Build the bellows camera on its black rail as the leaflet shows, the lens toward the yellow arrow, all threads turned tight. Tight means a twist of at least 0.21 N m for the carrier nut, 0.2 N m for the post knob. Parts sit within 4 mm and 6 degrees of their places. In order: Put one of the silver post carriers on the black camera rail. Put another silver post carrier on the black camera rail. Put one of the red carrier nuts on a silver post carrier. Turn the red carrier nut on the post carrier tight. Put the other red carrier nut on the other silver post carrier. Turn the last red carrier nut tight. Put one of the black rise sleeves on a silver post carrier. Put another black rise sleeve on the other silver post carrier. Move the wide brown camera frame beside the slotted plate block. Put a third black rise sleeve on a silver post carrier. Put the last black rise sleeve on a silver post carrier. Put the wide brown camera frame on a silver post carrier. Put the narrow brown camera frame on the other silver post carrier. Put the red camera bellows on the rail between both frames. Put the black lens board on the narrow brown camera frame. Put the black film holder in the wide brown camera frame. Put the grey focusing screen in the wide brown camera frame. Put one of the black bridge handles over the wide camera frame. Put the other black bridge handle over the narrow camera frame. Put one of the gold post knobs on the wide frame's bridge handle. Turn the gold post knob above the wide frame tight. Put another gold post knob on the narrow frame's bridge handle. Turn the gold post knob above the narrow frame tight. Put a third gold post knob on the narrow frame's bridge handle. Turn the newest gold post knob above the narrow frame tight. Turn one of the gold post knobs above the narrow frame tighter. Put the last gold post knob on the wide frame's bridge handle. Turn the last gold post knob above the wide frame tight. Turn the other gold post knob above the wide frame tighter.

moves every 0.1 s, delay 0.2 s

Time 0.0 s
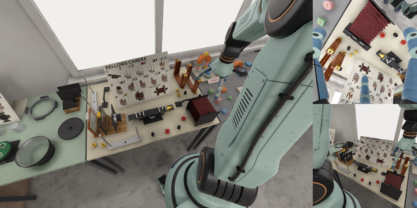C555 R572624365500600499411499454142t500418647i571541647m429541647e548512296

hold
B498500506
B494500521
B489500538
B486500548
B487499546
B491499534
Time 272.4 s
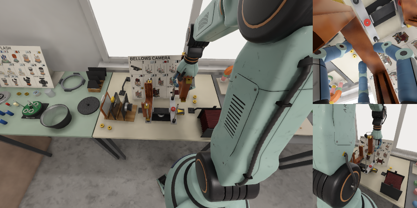C555 R532625364495600497451500587042t500466645i523513646m475509644e539512295

R492501496
R498500499499500500500m510502497
R500500500
hold
hold
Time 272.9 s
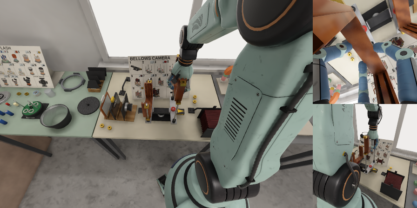C555 R527625361495600496451501587042t500466645i523513646m475509644e537511292

R501501500
R501503501501500500500
R501504501
R501504500501501499500
R501505500
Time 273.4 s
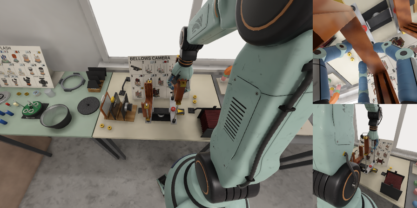C555 R527626362495600497451500587042t500466645i523513646m475509644e537511293

R500505500500500500500m510503498
R500504500
R500504500
R500505500
R500505500
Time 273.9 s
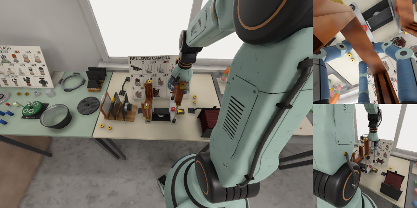C555 R527629362495600497451500587042t500466645i523513646m475509644e537512294

R500505500
R500505500
R500504500
R500504500
R500499500
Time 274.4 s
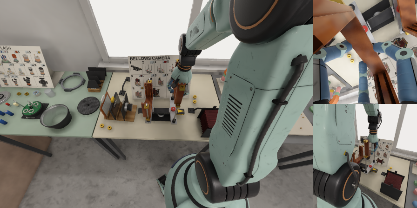C555 R527632362495600497451500587042t500466645i523513646m475509644e537512296

hold
hold
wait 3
R500500499
R500501499
R500501499
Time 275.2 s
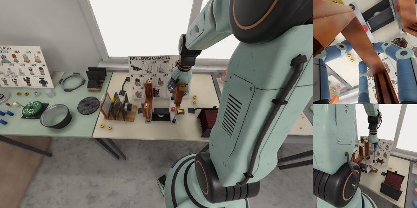C555 R527632362495600497451500587042t500466645i523513646m475509644e537512296

R500502499
R500502499
R500502500
R500502500
hold
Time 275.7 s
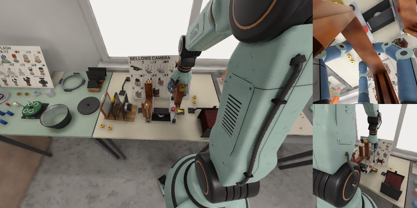C555 R527633361495600497451500587042t500466645i523513646m475509644e537512297

hold
R500500500
R500506501
R500513501m511503497
R500521500501500499500
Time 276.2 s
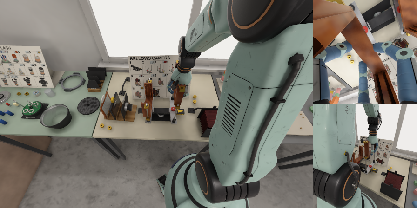C555 R527635362495600497451500587042t500466645i523513646m475509644e537513298

R500527500
R500531500
R500532500
R500529500
R500524500
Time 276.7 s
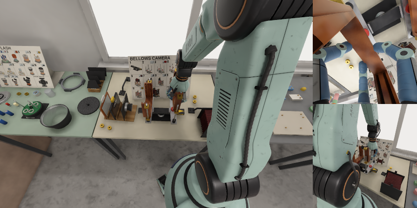C555 R528648361496600498451500587042t500466645i523513646m475509644e535517306

R500516500
R501511500
R501505500
R500501500i483491493m508500498
hold
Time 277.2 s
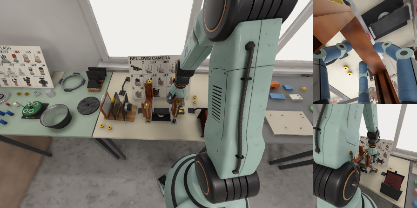C555 R528659361496600498451500587042t500466645i524513646m475509644e534522314

hold
hold
Rm509501498
R500501500499500501500
R500502500
R500502500500500501500
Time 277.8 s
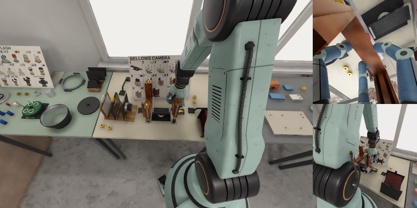C555 R528659361496600498451500587042t500466645i523513646m475509644e534523315

R500503499
R500504499
R500504500
R500504500
R500504500
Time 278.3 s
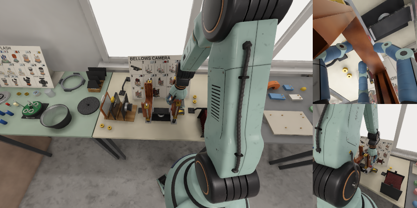C555 R528661361495600498451500587042t500466645i523513646m475509644e534523316

R500505500
R500505500
R500504500m510502497
R500504500i484490492
R500504500
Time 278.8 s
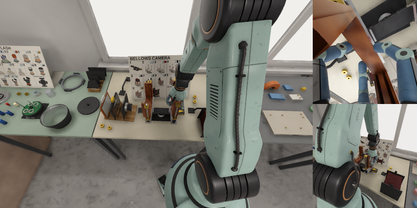C555 R528664361495600498451500587042t500466645i523513646m475509644e534525318

R500504500
R500505500m509502498
R500505500
R500504500
R500504500
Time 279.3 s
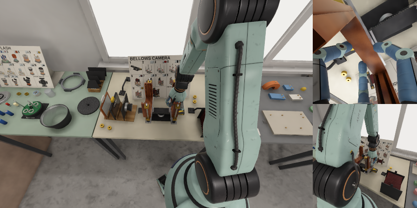C555 R528666361495600498451500587042t500466645i523513646m475509644e534526320

R500504500
R500504500
hold
hold
hold
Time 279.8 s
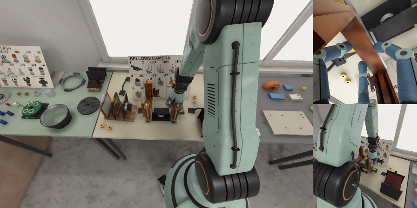C555 R528669361495600498451500587042t500466645i523513646m475509644e533528322

Rt500502500i491494497m505501499
Rt500501500i499499500m501500500
Rt500498500i502501500m498501500
Rt500496500i503502500m497502500
Rt500490500i511507499m490508501
Rt500485501i517511499m486512502
Rt500491501i513508500m488511502
Rt500498501m493507501
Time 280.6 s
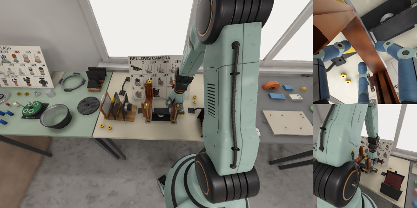C555 R528669361495600498451499587053t500461645i529516647m471511644e534528322

Rm497504500
Rm499502500
hold
hold
R500499500
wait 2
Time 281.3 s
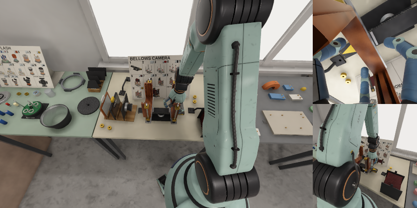C555 R528669361495600498451499587078t500453647i541523647m459523646e533528322

hold
R500492500
R500483500
R500473499
R500466499
